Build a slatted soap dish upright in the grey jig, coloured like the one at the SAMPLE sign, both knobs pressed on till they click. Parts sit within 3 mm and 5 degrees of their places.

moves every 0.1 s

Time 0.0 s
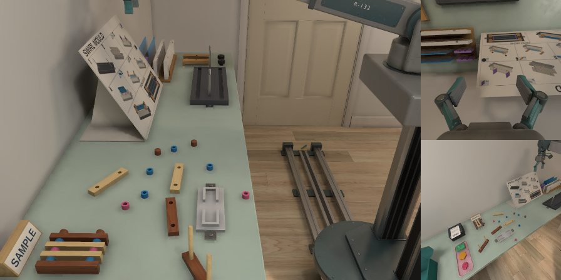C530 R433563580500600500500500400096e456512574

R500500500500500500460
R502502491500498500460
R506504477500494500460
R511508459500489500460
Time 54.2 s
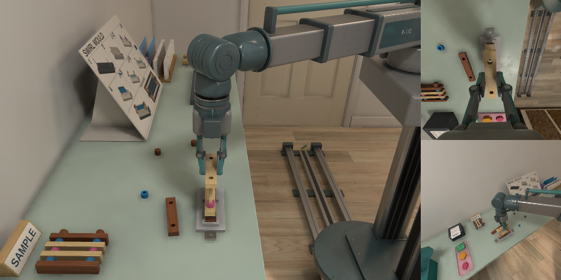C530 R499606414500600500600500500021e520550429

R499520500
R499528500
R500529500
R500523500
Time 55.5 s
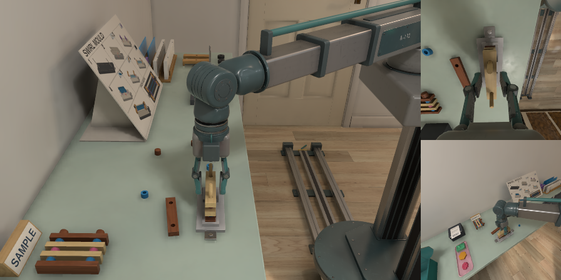C530 R499618414500600500600500500037e519561429

hold
R500492500
R500480500
R500468507500498500500
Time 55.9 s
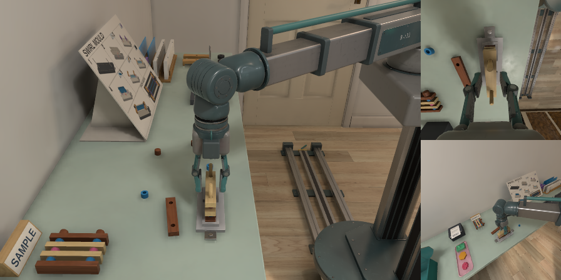C530 R499616414500600500600500500037e519559429

R500462520500497500500
R500470536500496500500
R500487550500495500500
R500508557500495500500
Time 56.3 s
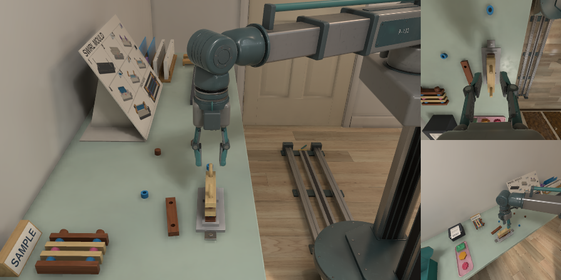C530 R499605424500600500600500505037e520550438

R500524559500495500500
R500535556500496500500
R500541552500496500500
R500539545501496500500
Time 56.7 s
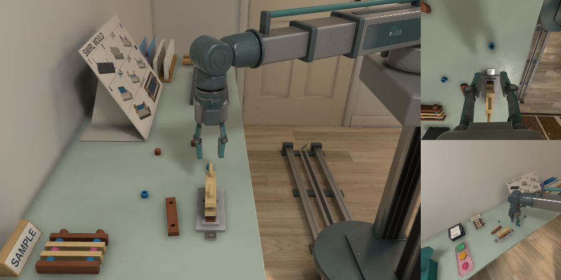C530 R499616443500600499599500510037e521559456

R500533537
R500522525501498501500
R501512513
R500505505
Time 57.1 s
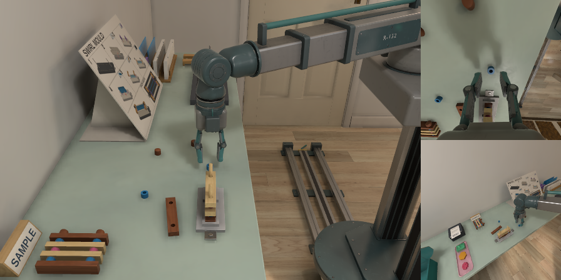C530 R499625453500600500599500513037e521566464

hold
hold
hold
R500506500
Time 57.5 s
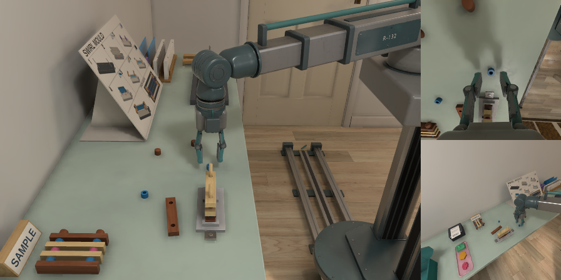C530 R499625454500600500599500513037e521567464

R500512500
R500516500
R500516500
hold
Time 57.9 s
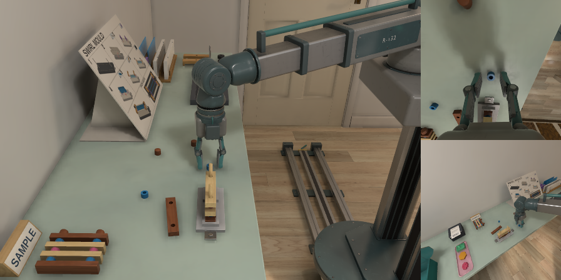C530 R499630454500600500599500513037e521570464

R500505500
hold
R500501500500500500463
hold
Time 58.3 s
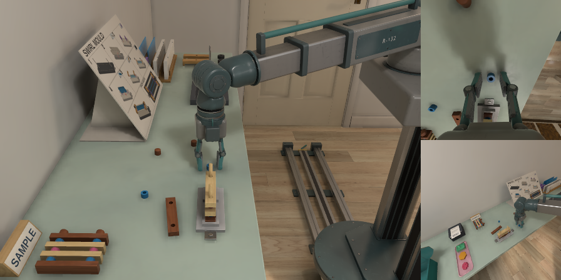C530 R499631454500600500599500513033e521572464

hold
hold
hold
hold
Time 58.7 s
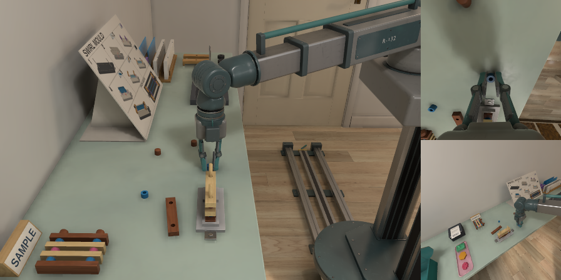C530 R499631454500600500599500513016e521572464

R500498499
R500486497
R500473493
R500460483
